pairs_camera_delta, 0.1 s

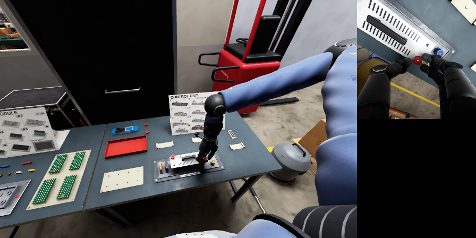R 150 219 743, 1 73 69, 75 -46 48, 20, tips 0 -22 176, 15 22 178, -15 21 178. Base. Head -12 43. Camera 778, 0 -73 -68

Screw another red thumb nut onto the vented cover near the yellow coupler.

position x=+0 y=+3 z=+4 grip=-1 thumb thumb_x=+0 thumb_y=-1 thumb_z=+0 index index_x=+0 index_y=-1 index_z=+0 middle middle_x=+0 middle_y=+0 middle_z=+0 | base forward=+0 left=+0 turn_left=+0.0 | head pan=-0.1 tilt=+0.0
